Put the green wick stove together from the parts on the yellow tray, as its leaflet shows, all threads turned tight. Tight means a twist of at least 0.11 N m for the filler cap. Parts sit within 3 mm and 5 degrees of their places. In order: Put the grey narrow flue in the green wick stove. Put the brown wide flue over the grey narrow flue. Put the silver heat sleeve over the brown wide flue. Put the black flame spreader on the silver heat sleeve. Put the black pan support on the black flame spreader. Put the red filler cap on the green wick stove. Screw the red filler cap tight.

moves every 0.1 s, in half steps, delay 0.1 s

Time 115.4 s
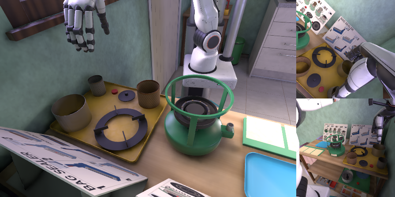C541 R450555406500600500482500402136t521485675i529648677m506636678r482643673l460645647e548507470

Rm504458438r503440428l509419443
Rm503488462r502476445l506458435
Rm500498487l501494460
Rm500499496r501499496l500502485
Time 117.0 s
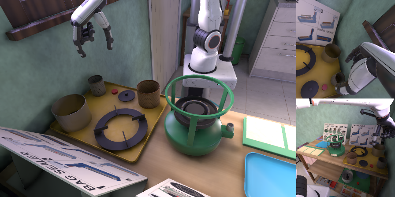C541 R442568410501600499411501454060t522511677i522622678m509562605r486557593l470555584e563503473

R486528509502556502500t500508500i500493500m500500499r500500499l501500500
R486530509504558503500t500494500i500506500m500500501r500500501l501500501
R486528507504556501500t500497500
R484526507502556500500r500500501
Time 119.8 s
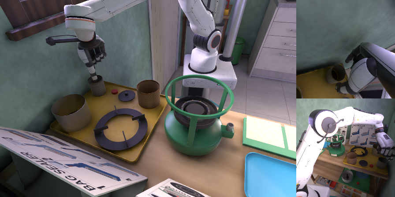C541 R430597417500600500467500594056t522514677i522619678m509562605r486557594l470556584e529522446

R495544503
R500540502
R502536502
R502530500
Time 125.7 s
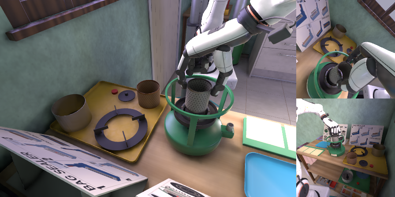C541 R534577350500600501410500544043t522523677i522610678m509564589r485561579l469559572e573510442

R499524504
R499520504
hold
R500502502
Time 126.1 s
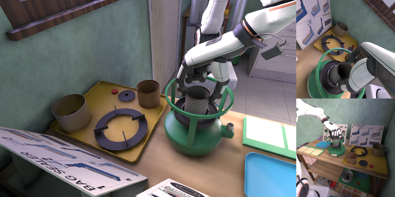C541 R534583350500600501410500544043t521523677i522610678m509564589r485561579l469559572e573510442

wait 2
R500498502t500512499i501488499
R500494502t500504500i500496500
R500482502t500499500i500501500
R499464504t500499500i500501500
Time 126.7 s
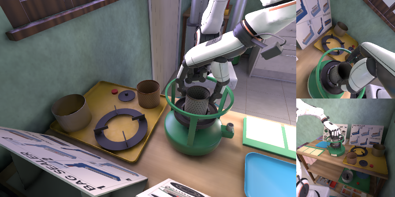C541 R534582350500600501410500544044t521522677i521611678m509564589r485561579l469559572e573510442

R492434511t500498500i500502500
R481410525t500498500i500502500
R456414552t500494500i500505500m500499503r500499502l500499502
R433440578t500490500i500510500m500499508r501496504
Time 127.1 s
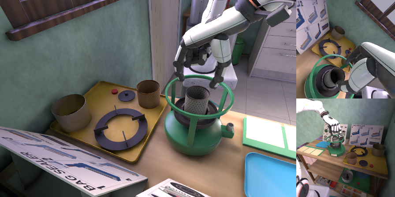C541 R531567353500600500410500544048t521520677i521613678m509564589r485561579l469559572e572509445

R419482595t500486500i500514500m500497511r500497509l501497507
R415514601t500484500i500516500m500498510r500499506l501499504
R413534602t500487500i500513500m500500508r500500504l501498508
R415542601m500501505r500500503l501499506
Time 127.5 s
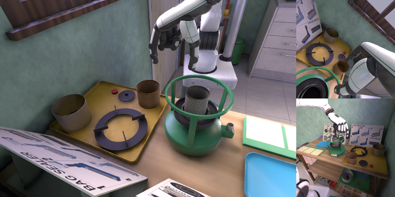C541 R514565373501600500410501543072t521503677i521631679m509561601r486557587l469557578e571504461

R421558594
R429576585r500500503
R448594565m500500501r500500503l501500501
R464602546r500500503
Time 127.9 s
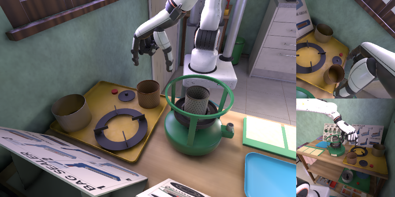C541 R497579392501600500410501543080t521498677i521636678m509562605r486557591l470556584e573502473

R481586525r500500503
R494564511499500504500
R499534504
hold
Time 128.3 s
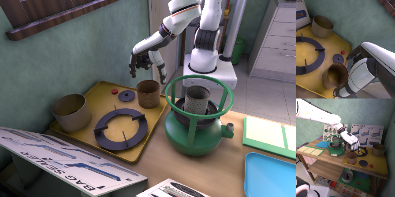C541 R494596396500600500410500543080t521498677i521636678m509562606r486557594l470556584e572502473

R500500502
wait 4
R502500500
hold
hold
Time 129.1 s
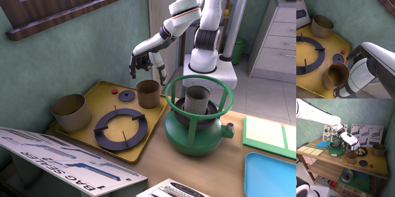C541 R494597396500600500410500543080t521498677i521636678m509562606r486557594l470556584e572502473

hold
R498516500
R496534499
R498542500500500498500
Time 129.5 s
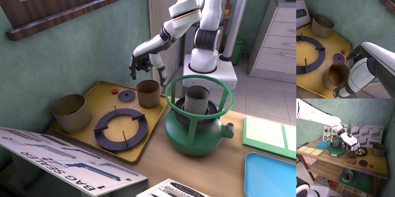C541 R493599396500600500410500543080t521498677i521636678m509562606r486557594l470556584e572502473

R500536500
R500534500
R500530500
R500518502
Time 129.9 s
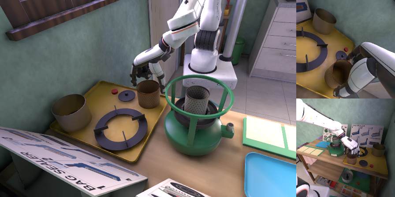C541 R493608396501600500410500543080t521498677i521636678m509562606r486557594l470556584e570503469

hold
hold
R502498500
hold
hold
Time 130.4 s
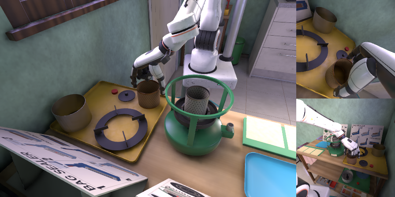C541 R493609396501600500410500543080t521498677i521636678m509562606r486557594l470556584e570503469

Rt500504500i500497500
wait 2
Rt500503500i500497500
Rt500503500
Rt500503500i500497500
Rt500503500i500497500
Rt500503500
Rt500503500i500502500
Rt500498500
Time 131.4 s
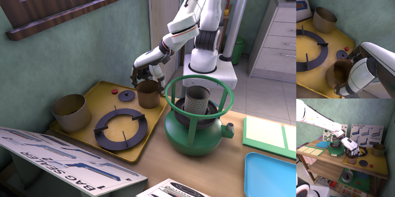C541 R493609396501600500410500543069t522506677i521630679m509562606r486557594l470556584e570503469

Rt500504500i500496500m500500499r500500499
Rt500510500i500488500m500499495r500500496l500500497
Rt501515500i501484500l501500496
Rm500500495r500500496
R500486502t500516500i501485501m500500495r500500496l501501496
R500462502r500500496
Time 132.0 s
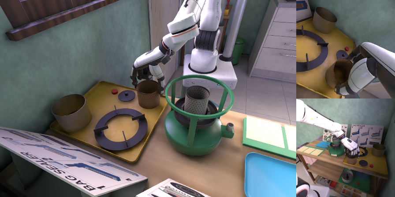C541 R493609396501600500410501543065t522508677i522627678m509561600r486557590l470556581e570503469

R500430500i500485500m500500496r500501496l500501497
R500400500m500500496r500501496l500501497
R502382498
R503374496t501516500m500500496r499501496l500501497
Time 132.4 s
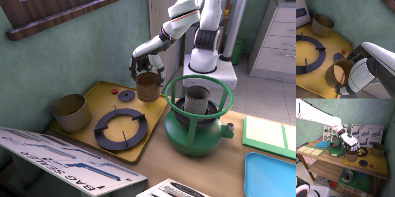C541 R493596396500600500410500543065t521508677i521627678m509562595r486557585l470557577e572502473

R511376486
R524380472m500501497r499501497l500501497
R540394453
R559420435502500500500m500502498r500502498l500501499
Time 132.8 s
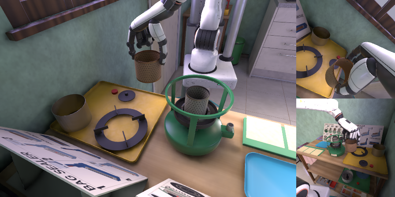C541 R496569393500600499410500543065t521508677i521627678m509562591r486558581l469558574e574502476

R573442417
R579462408
R581476405r500502499
R583486405
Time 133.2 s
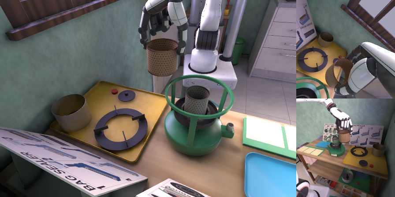C541 R513554374499600501410499544066t521508677i521627678m509564589r486560580l469559573e571504460

R585494408
R580504411
R562514429
R540524453
